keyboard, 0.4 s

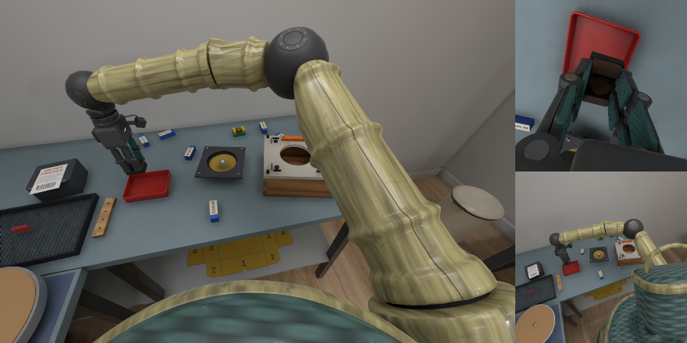R -397 445 473, 1 100 -1, -19 1 98, 31. Base. Head 3 46. Camera 568, 0 72 70, 100 0 0

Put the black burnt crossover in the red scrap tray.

> a1 f25 s1 x31
